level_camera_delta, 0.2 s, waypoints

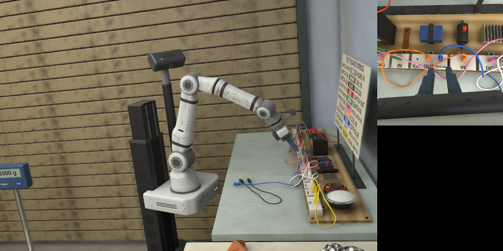R 411 594 1693, 52 86 -3, -8 2 -100, 21. Base. Camera 1534, -3 25 97, 99 12 0

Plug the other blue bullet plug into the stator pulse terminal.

R454461498506505524504 B500500500
